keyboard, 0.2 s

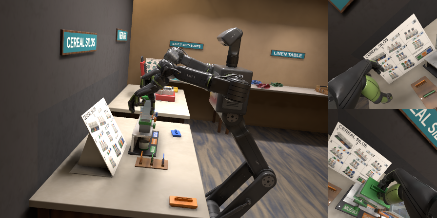R -57 276 1567, 0 100 0, -100 0 6, 8, tips 14 35 125, 24 57 126, 6 58 126, -10 42 56, -22 42 51. L -66 315 1298, 0 100 0, 100 0 -5, 67, tips 15 -6 125, 24 -88 126, 6 -88 126, -10 -40 66, -22 -40 59. Base. Camera 605, 2 22 97, 99 -10 0

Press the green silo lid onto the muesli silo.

R> f3 e1 x8 L> x1
